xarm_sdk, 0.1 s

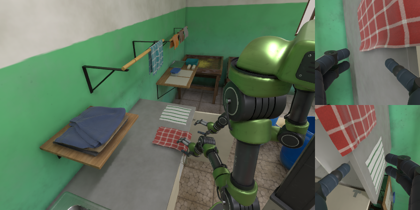R 511 -104 992, 85 31 -42, 41 8 91, 58, tips 0 -38 145, 12 37 147, -12 37 147. L 452 121 995, 89 13 -43, -42 -5 -90, 58, tips 0 38 145, 12 -37 146, -12 -37 147. Base. Camera -87 647 1838, 69 -46 -56, -58 -81 -5
right.set_servo_cartesian([510.5, -103.7, 992.5, 114.8, -3.2, 108.4])
right.set_gripper_position(390)
right.move_thumb(0.0, -37.9, 145.4)
right.move_index(11.5, 37.0, 146.6)
right.move_middle(-11.5, 37.1, 146.7)
left.set_servo_cartesian([452.4, 121.5, 995.5, -115.2, 0.4, -81.9])
left.set_gripper_position(393)
left.move_thumb(0.0, 38.3, 145.4)
left.move_index(11.5, -37.0, 146.5)
left.move_middle(-11.5, -37.0, 146.5)
base.move(0.0, 0.0, 0.0)

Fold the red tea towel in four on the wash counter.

right.set_servo_cartesian([514.0, -110.6, 982.2, 110.3, -1.9, 116.7])
right.set_gripper_position(409)
right.move_thumb(0.0, -39.1, 145.4)
right.move_index(11.5, 38.3, 146.6)
right.move_middle(-11.5, 38.4, 146.7)
left.set_servo_cartesian([430.5, 85.6, 986.5, -110.3, 0.2, -73.3])
left.set_gripper_position(409)
left.move_thumb(0.0, 39.6, 145.4)
left.move_index(11.5, -38.3, 146.5)
left.move_middle(-11.5, -38.3, 146.5)
base.move(-0.1, 0.1, 0.0)
